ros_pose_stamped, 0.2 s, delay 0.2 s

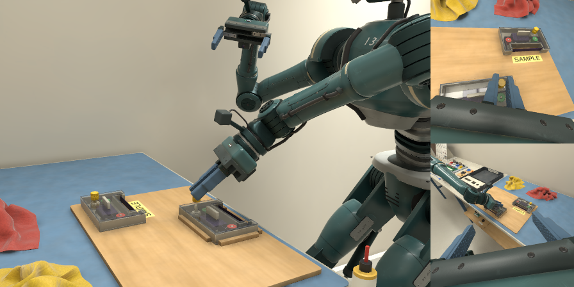R 399 -106 338, 46 75 -47, 88 -45 15, 110. L 558 186 70, 74 -5 -67, -6 -100 1, 15. Base. Camera 713 972 350, -23 -95 -23, -97 23 1
right_pose: {position: {x: 0.3991, y: -0.1059, z: 0.3377}, orientation: {x: -0.709, y: -0.482, z: -0.469, w: 0.211}}
right_gripper: {position: 0.1100}
left_pose: {position: {x: 0.5581, y: 0.1856, z: 0.0695}, orientation: {x: 0.913, y: -0.024, z: 0.406, w: 0.018}}
left_gripper: {position: 0.0147}
base: {forward: 0.0000, left: 0.0000, turn_left: 0.000}

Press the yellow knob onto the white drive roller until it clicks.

left_pose: {position: {x: 0.5588, y: 0.1854, z: 0.0608}, orientation: {x: 0.913, y: -0.029, z: 0.407, w: 0.016}}
left_gripper: {position: 0.0000}
